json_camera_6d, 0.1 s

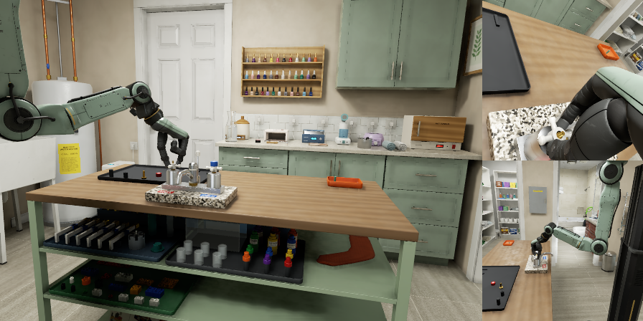R -239 7 1096, -3 98 17, 85 -7 52, 7, tips 21 38 149, 21 74 150, 8 54 76, -14 52 67. Base. Camera 1143, 2 -99 -17
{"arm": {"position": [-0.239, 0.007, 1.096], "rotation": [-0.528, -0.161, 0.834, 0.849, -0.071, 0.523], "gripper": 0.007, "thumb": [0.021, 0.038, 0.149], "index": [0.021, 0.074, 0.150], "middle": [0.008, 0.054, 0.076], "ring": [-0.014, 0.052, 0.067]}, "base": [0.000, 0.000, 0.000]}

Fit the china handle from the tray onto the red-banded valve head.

{"arm": {"position": [-0.239, 0.008, 1.096], "rotation": [-0.533, -0.160, 0.831, 0.846, -0.072, 0.529], "gripper": 0.008, "thumb": [0.021, 0.037, 0.149], "index": [0.021, 0.075, 0.150], "middle": [0.008, 0.054, 0.076], "ring": [-0.014, 0.052, 0.067]}, "base": [0.000, 0.000, 0.000]}
